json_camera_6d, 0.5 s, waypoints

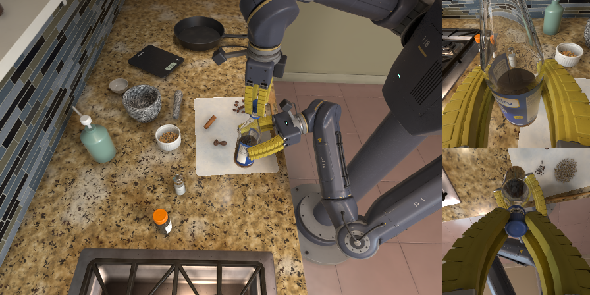R 89 -102 656, 2 59 80, 30 -77 56, 18. L 69 -14 774, -94 32 6, -24 -80 56, 62. Camera 788, 4 -59 -81
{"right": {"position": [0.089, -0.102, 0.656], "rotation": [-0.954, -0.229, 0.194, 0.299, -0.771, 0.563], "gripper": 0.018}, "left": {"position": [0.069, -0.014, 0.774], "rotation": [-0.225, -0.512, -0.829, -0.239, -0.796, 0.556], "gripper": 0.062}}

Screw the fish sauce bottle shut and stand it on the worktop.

{"right": {"position": [0.089, -0.103, 0.655], "rotation": [-0.956, -0.253, 0.147, 0.291, -0.767, 0.572], "gripper": 0.014}, "left": {"position": [0.069, -0.015, 0.773], "rotation": [-0.225, -0.512, -0.829, -0.239, -0.796, 0.556], "gripper": 0.051}}
